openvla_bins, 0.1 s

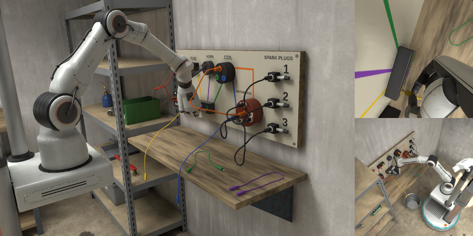R 71 -57 1665, -7 22 97, 34 92 -18, 0, tips 26 52 155, 26 77 157, 10 64 89, -14 61 79, -31 59 72. Base. Camera 1315, -7 -96 -26

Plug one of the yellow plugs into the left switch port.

129 128 129 128 128 128 0 128 128 128 128 128 128 128 128 128 128 128 128 128 128 128 128 128 128
